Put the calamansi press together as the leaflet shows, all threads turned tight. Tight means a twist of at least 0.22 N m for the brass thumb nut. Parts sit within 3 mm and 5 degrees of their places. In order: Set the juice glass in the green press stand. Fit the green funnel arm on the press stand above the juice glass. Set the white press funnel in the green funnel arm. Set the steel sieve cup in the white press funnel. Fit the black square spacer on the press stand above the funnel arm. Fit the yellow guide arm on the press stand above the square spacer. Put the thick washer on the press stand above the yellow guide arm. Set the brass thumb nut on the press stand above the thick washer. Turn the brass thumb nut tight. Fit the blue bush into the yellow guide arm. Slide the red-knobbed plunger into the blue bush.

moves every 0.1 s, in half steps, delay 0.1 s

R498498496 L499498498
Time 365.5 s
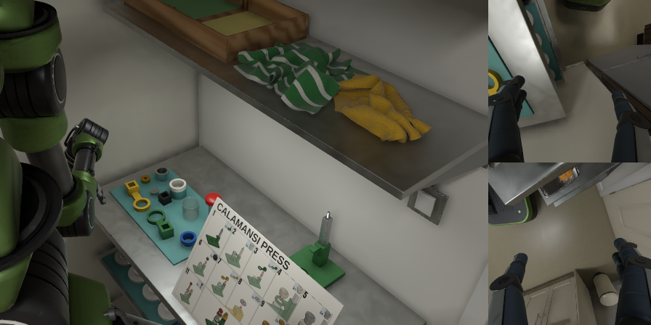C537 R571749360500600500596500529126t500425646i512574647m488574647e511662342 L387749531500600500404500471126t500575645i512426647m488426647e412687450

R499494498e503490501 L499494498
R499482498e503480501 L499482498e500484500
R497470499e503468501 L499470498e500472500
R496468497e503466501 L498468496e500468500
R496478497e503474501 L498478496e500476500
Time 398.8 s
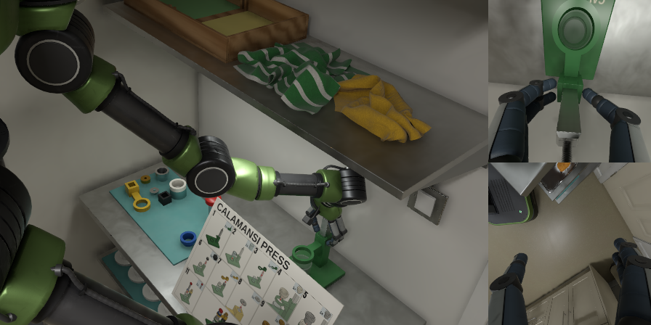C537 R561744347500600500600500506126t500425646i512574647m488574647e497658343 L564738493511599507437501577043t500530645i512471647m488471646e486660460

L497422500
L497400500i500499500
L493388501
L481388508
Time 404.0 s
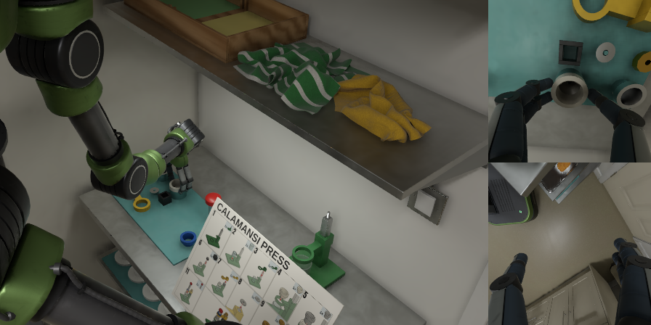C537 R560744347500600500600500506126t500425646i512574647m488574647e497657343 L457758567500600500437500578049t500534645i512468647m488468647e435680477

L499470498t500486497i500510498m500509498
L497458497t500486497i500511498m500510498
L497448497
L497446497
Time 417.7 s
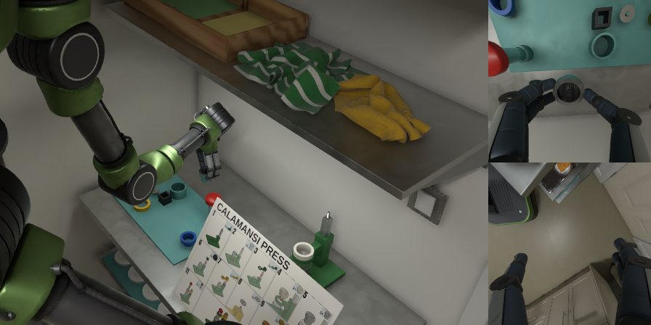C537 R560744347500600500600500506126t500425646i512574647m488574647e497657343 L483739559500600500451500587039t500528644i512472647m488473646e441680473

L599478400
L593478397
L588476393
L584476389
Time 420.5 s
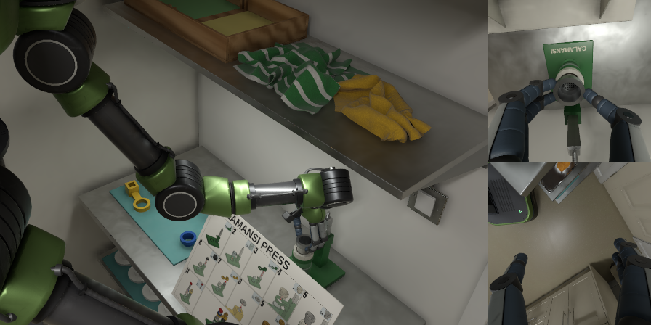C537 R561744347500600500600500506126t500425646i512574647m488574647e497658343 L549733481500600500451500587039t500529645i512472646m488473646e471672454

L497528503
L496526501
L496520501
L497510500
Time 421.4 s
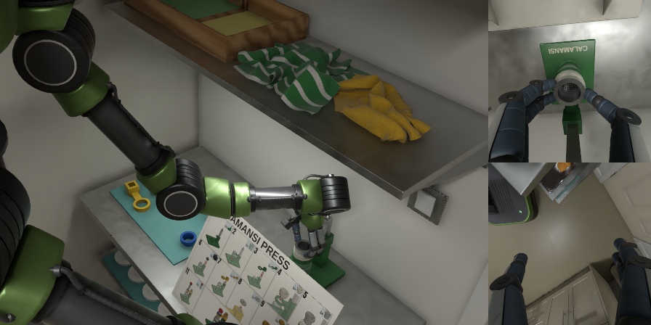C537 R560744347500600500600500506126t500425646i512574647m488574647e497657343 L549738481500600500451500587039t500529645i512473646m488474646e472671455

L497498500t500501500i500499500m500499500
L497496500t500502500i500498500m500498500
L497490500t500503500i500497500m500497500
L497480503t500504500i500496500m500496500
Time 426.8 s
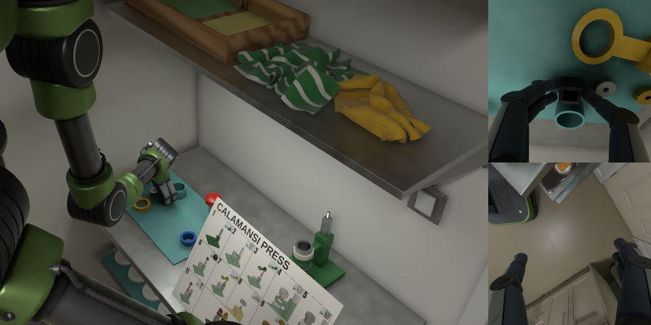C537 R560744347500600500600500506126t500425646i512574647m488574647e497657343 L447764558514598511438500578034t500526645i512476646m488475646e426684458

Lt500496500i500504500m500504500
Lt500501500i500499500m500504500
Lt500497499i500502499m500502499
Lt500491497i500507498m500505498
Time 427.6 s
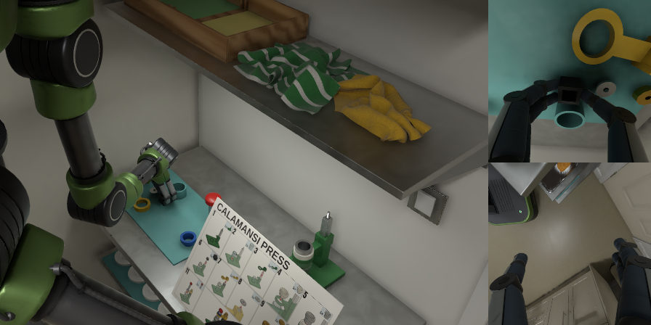C537 R560744347500600500600500506126t500425646i512574647m488574647e497657343 L447764558514598511438500578027t500522645i512478646m488478646e426684458

L499472498
L499470498
L499478498
hold
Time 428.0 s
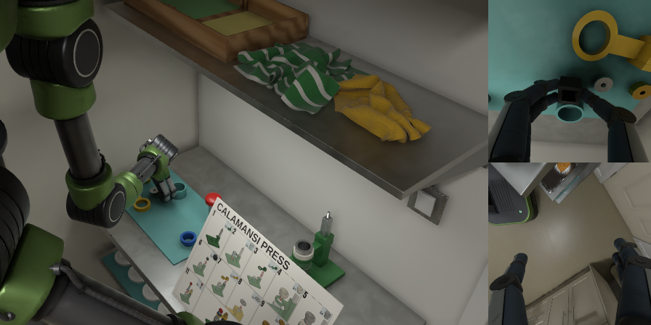C537 R560744347500600500600500506126t500425646i512574647m488574647e497657343 L447760558514598511438500578027t500522645i512478647m488478646e426684457

hold
hold
hold
L497488500
L497474500
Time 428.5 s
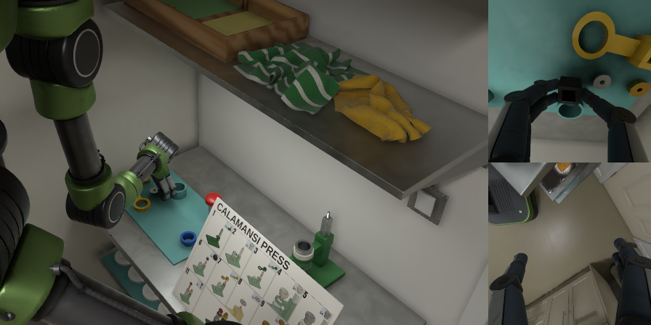C537 R560744347500600500600500506126t500425646i512574647m488574647e497657343 L447759558514598511438500578027t500522645i512478647m488478646e426685457

L499452498
L503430495
L516412491
L534402484
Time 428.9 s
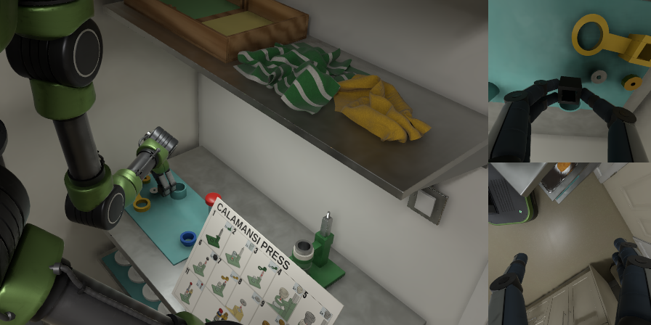C537 R560744347500600500600500506126t500425646i512574647m488574647e497657343 L447753558514598511438500578027t500522645i512478647m488478646e426685456

L563410475
L586422466
L608440460
L620452456
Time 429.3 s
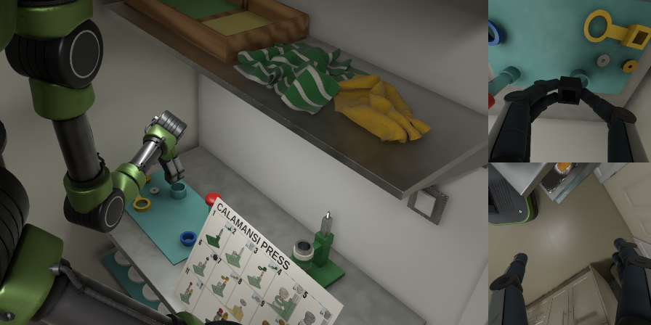C537 R560744347500600500600500506126t500425646i512574647m488574647e497657343 L458737554514598511438500578027t500522645i512478647m488478646e427685455

L626460453497500500500
L626464453
L626466453
L624466452
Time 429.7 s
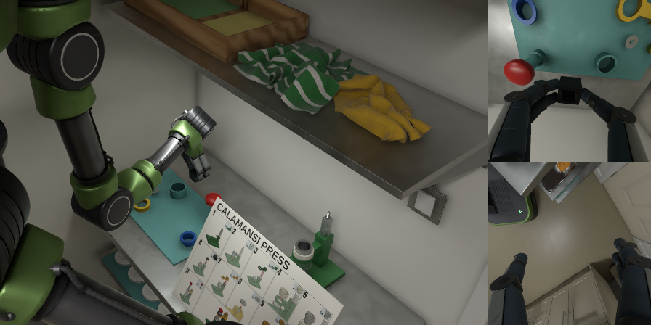C537 R561744347500600500600500506126t500425646i512574647m488574647e497657343 L479731547513599510438500578027t500522645i512478647m488478646e432684459

L623466447
L622464443
L620462440
L617462434497498500500
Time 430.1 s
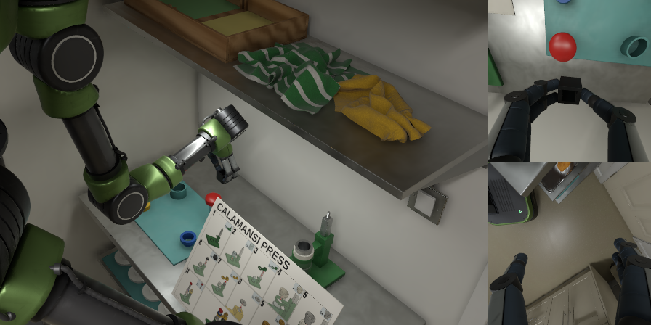C537 R561744347500600500600500506126t500425646i512574647m488574647e497657343 L497726541513599510437500578027t500522645i512478647m488478646e438683462

L612462428
L610462422
L605462416
L602460413
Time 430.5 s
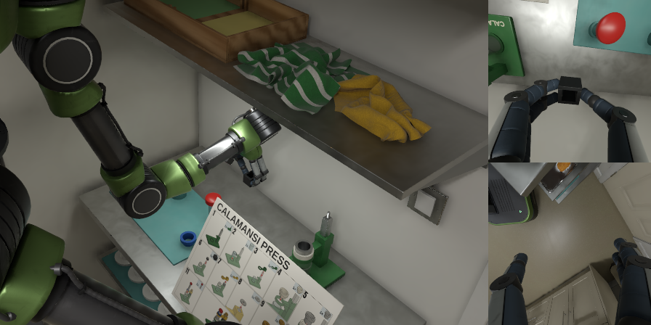C537 R561744347500600500600500506126t500425646i512574647m488574647e497657343 L519720529513599510437501577027t500522645i512478647m488478646e451679465

L599460410
L598460408
L598462408497500500500
L598464408
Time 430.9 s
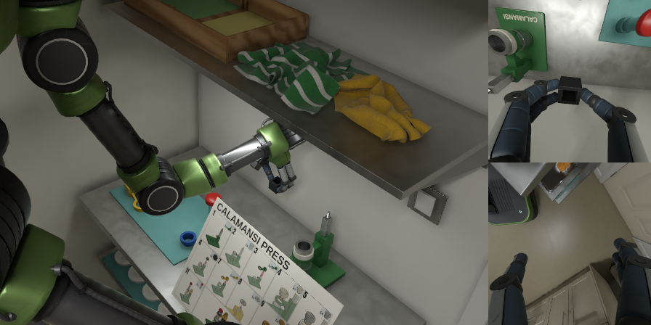C537 R561744347500600500600500506126t500425646i512574647m488574647e497657343 L534714516513599510437501577027t500522645i512478647m488478646e459676464

L601470412
L602480416
L594494425
L581502438
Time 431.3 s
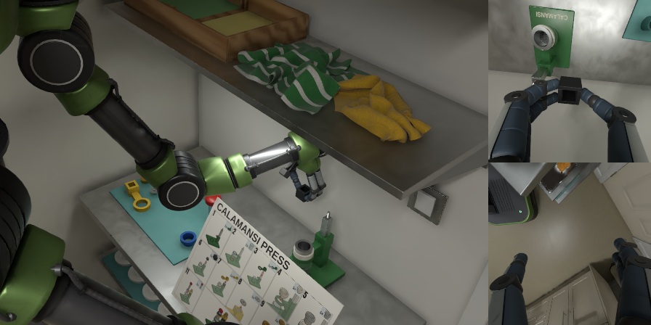C537 R561744347500600500600500506126t500425646i512574647m488574647e497658343 L551710502513599509437501577027t500522645i512478647m488478646e472670462

L560508457
L541506471
L521504485
hold
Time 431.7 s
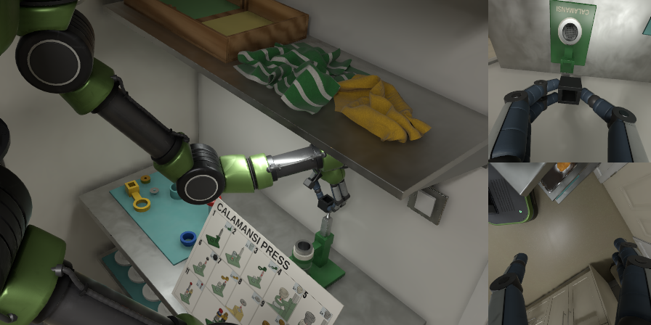C537 R561744347500600500600500506126t500425646i512574647m488574647e497658343 L563711494512599509437501577027t500522645i512478647m488478646e482664459

L500498500499500498500
L497498500t500488496i500513496
hold
hold
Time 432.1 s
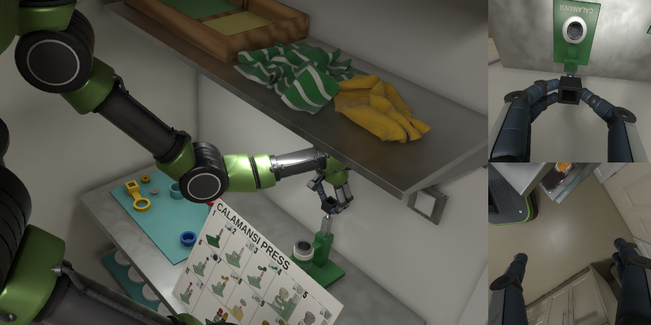C537 R561744347500600500600500506126t500425646i512574647m488574647e497658343 L564711493513599508437502577027t500522645i512478647m488478646e483663459

L497508500
L497516500498502501500
L497528500
L498534501
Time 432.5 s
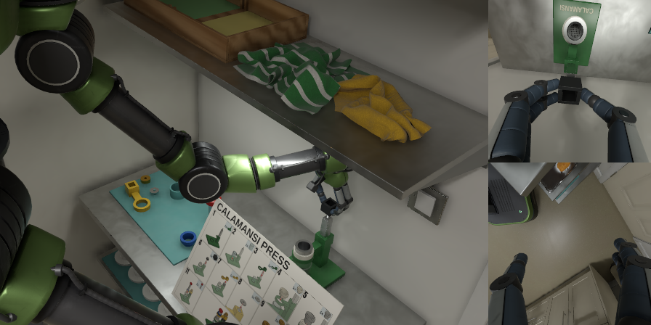C537 R561744347500600500600500506126t500425646i512574647m488574647e497658343 L564713493513599508437502578027t500522645i512478646m488478646e483663459

L498534501497500500500
L497528500
L497520500
L496514498
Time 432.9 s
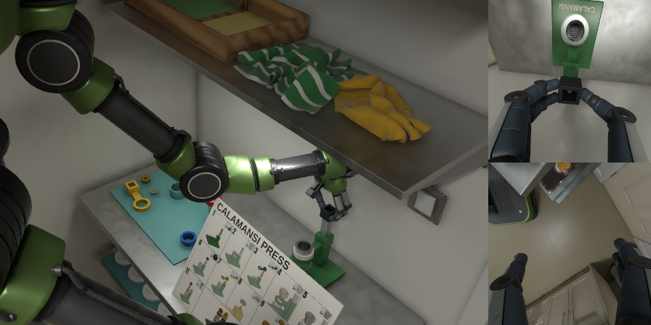C537 R561744347500600500600500506126t500425646i512574647m488574647e497658343 L564718494513599506437503578027t500522645i512478646m488478646e483663460

hold
L497504500
hold
hold
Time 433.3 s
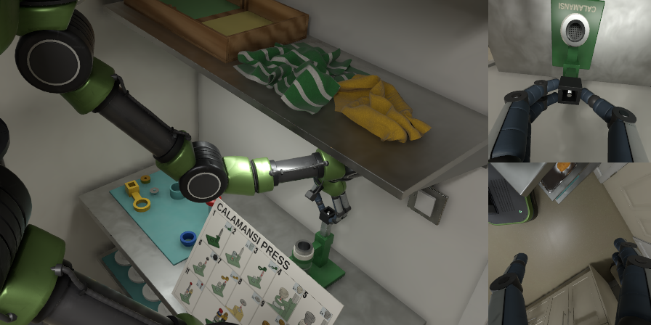C537 R561744347500600500600500506126t500425646i512574647m488574647e497658343 L564720494513599506437503578027t500522645i512478647m488478646e483663460

hold
L497508497
L497520497
L496536498
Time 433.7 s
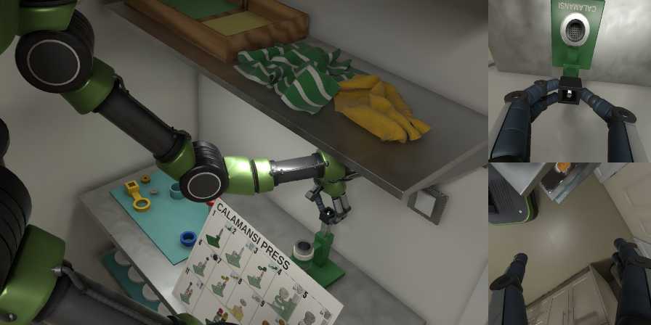C537 R561744347500600500600500506126t500425646i512574647m488574647e497658343 L564721494513599506437503578027t500522645i512478646m488478646e483663460

L497548500
L497554500
L497552500
L496540498
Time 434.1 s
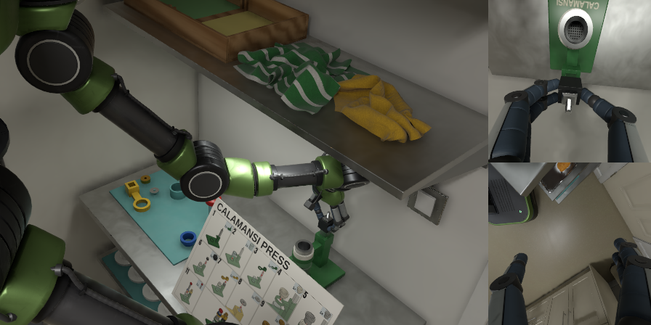C537 R561744347500600500600500506126t500425646i512574647m488574647e497658343 L564730494512599506437503578027t500522645i512478646m488478646e484662460

L496526498
L497514500
hold
hold
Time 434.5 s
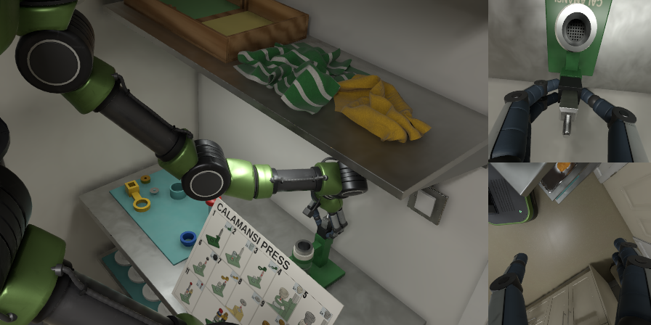C537 R561744347500600500600500506126t500425646i512574647m488574647e497658343 L564733494513599506437503578027t500522645i512478646m488478646e484662460

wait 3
L497498500t500494499i500507498m500506499
L497496500t500501500i500501500m500501500
Lt500501500i500498500m500499500
L497494500t500502500i500497500m500497500
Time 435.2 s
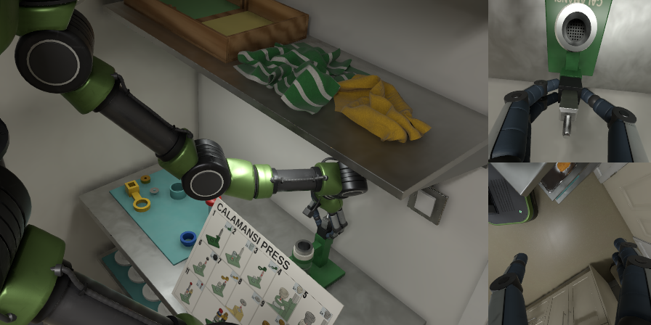C537 R561744347500600500600500506126t500425646i512574647m488574647e497658343 L564733494513599506437503578030t500524645i512477647m488477646e484662460

L497486500t500503500i500496500m500496500
L496472498t500506500i500494500m500494500
L496450498
L496428498t500504500
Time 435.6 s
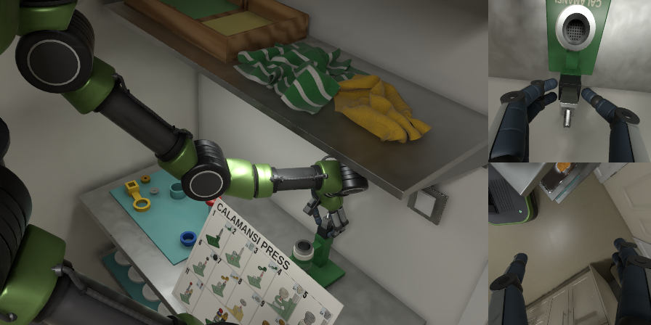C537 R561744347500600500600500506126t500425646i512574647m488574647e497658343 L564730494513599506437503578040t500529645i512472647m488472646e483663460

L493410501502498499500m500498500
L488404505502496499500
L475418516503492495500
L457442529504486489500
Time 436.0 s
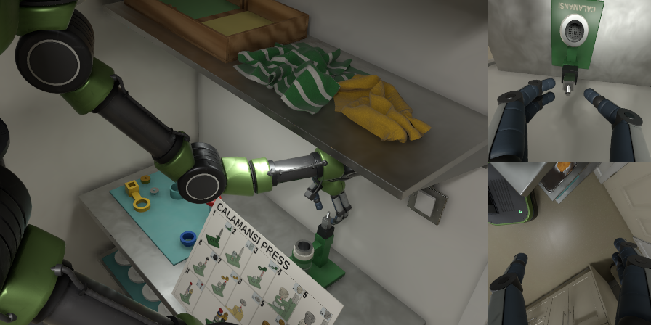C537 R561744347500600500600500506126t500425646i512574647m488574647e497658343 L563717494513599507436503577043t500531645i512470647m488470646e482664460

L431476548504480483500
L411500562506474482500t500505500i500496500m500496500
L396518573505468485500
L390524578505466488500
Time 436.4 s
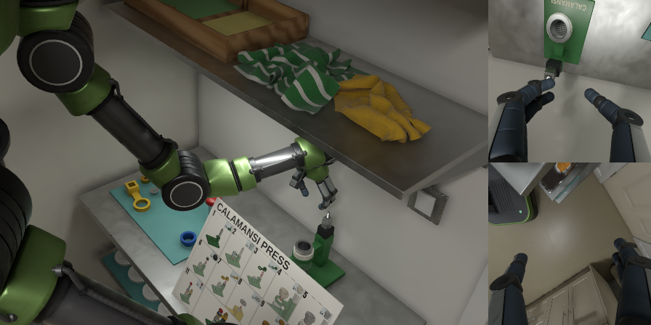C537 R561744347500600500600500506126t500425646i512574647m488574647e497658343 L553713502521597512428507569047t500533645i512469647m488469646e473670461

L389528579502464490500
L390528581502464493500i500499500
L390530581502464496500
L390530581503466497500
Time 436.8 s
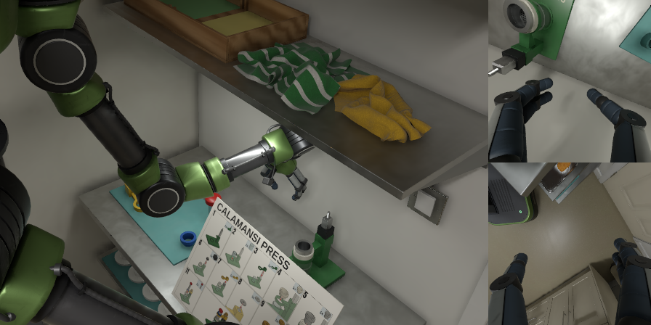C537 R561744347500600500600500506126t500425646i512574647m488574647e497657343 L533718516523596518415511552052t500535645i512467647m488467646e456678463

L390528581503464497500
L389528579502464499500
L387528578500464503500
L386528576498464504500
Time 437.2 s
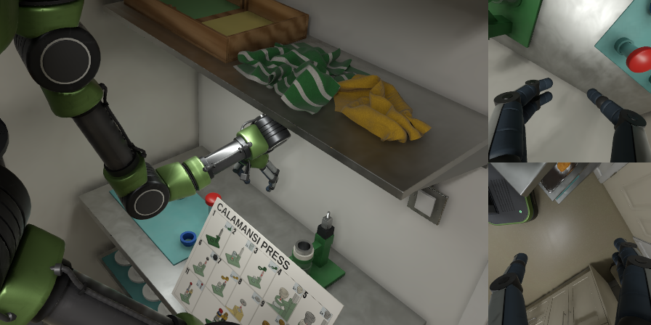C537 R561744347500600500600500506126t500425646i512574647m488574647e497657343 L517723528521595523408511536052t500535645i512467647m488466646e449680464

L384528573498464507500
L381528567498464504500
L379528561498466504500
L375526557500466503500
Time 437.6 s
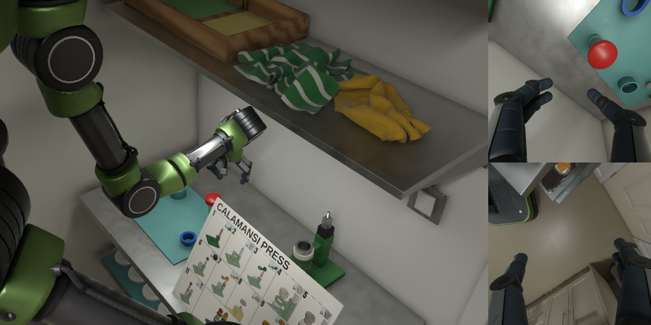C537 R561744347500600500600500506126t500425646i512574647m488574647e497657343 L498728539513596524402509517052t500535645i512467647m488466646e444681465

L374524552500466506500
R496498498 L371526549500464506500
L371526547495466507500
L371526547494466505500
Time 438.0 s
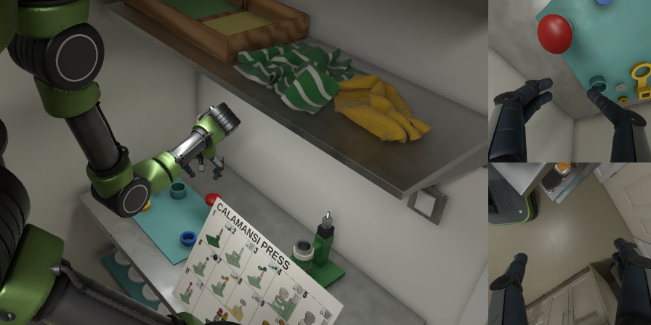C537 R560744347500600500600500506126t500425646i512574647m488574647e497657343 L477732548506596525400507497052t500535645i512467647m488466646e438682466

L371526547492466506500
L371526547492466506500
L371526547490466506500
L370526545490466506500
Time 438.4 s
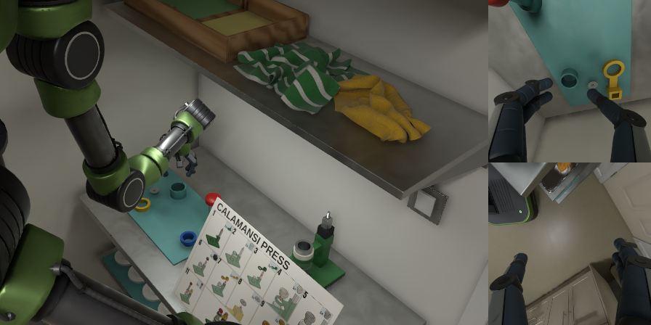C537 R560744347500600500600500506126t500425646i512574647m488574647e497657343 L456737555499598521402504478052t500535645i512467647m488466646e435682469

L370526545490466503500
L370526545493466504500
L376528543497468503500
L386532539501470502500
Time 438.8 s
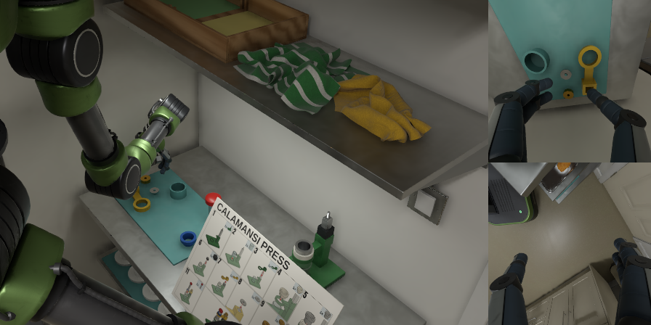C537 R560744347500600500600500506126t500425646i512574647m488574647e497657343 L435741562494599515408500460052t500535645i512467647m488466646e432680477

L410544530503476500500
L436552520503484500500
L464550510
L483540504501496502500
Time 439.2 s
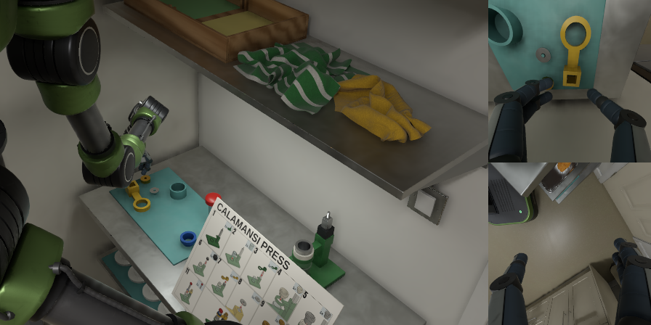C537 R560744347500600500600500506126t500425646i512574647m488574647e497657343 L420750567492599515414500448052t500535645i512466647m488466646e428678484

L493524498
hold
hold
hold
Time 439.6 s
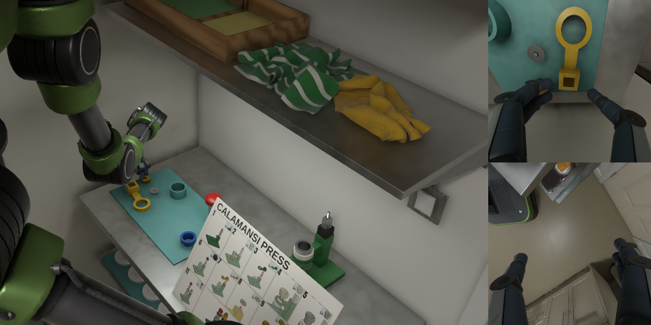C537 R560744347500600500600500506126t500425646i512574647m488574647e497657343 L419753567491598515415500448052t500535645i512466647m488466646e428677485

L499498498
hold
L500504500
L500512503
L500524503
L500540503
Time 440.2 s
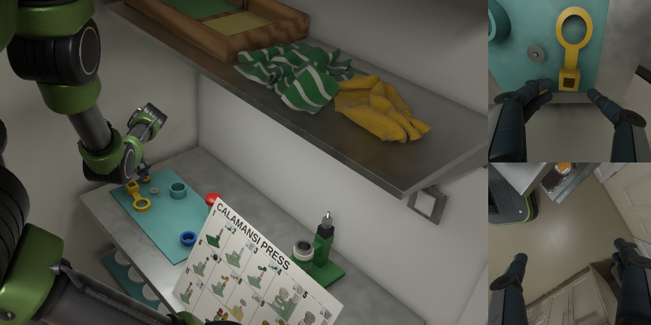C537 R560744347500600500600500506126t500425646i512574647m488574647e497657343 L419754567491598515415500448052t500535645i512466647m488466646e428677485

L498546501t500495500i500505500m500505500
L500542500
L499528498i500505500m500505500
Lt500496500i500505500m500505500
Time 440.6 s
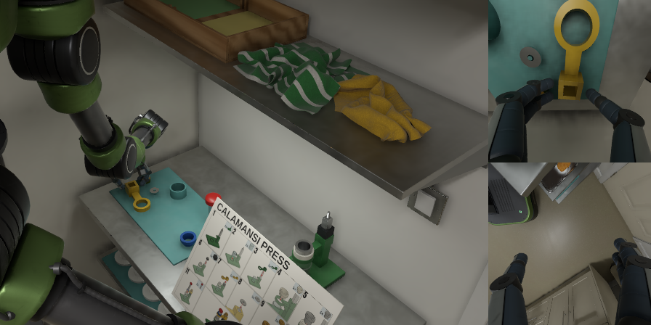C537 R560744347500600500600500506126t500425646i512574647m488574647e497657343 L420761568491598515415500448044t500532645i512470647m488470647e429675489

Lt500496500i500506500m500505500
Lt500496500i500506500m500505500
Lt500496500i500506500m500505500
Lt500496500i500506500m500505500
